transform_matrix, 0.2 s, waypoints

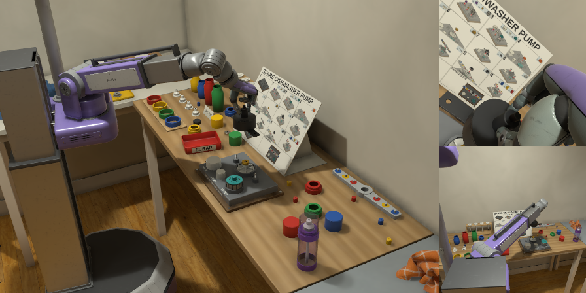R 570 -388 1121, 1 1 -100, 98 18 1, 3, tips 15 30 121, 15 65 122, 7 32 70, -8 28 65, -17 31 57. Base. Camera 109 -1833 1856, 21 84 -50, 96 -27 -5
matrix: -0.181 0.983 0.005 0.570 0.983 0.181 0.008 -0.388 0.007 0.007 -1.000 1.121; gripper: 0.003; thumb: 0.015 0.030 0.121; index: 0.015 0.065 0.122; middle: 0.007 0.032 0.070; ring: -0.008 0.028 0.065; little: -0.017 0.031 0.057
base: 0.000 0.000 0.000

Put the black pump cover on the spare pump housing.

matrix: -0.164 0.987 -0.002 0.565 0.987 0.164 0.000 -0.403 0.000 -0.002 -1.000 1.015; gripper: 0.000; thumb: 0.016 0.040 0.118; index: 0.017 0.056 0.120; ring: -0.008 0.029 0.063
